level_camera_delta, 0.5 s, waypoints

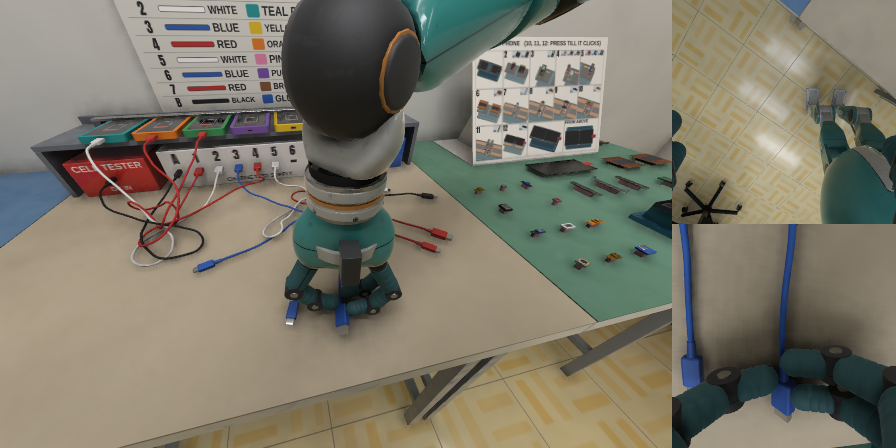R 7 246 149, 0 100 0, 100 0 9, 4, tips 0 -12 132, 12 6 131, -12 11 130. L -401 -235 -157, 0 100 0, 70 0 72, 126, tips 0 75 145, 12 -74 147, -12 -74 147. Base. Head -46 39. Camera 255, 0 63 78, 100 0 0

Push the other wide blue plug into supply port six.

R500503500500500500523t500490497i500515500m500511501 L500500500 B500500500 E501500
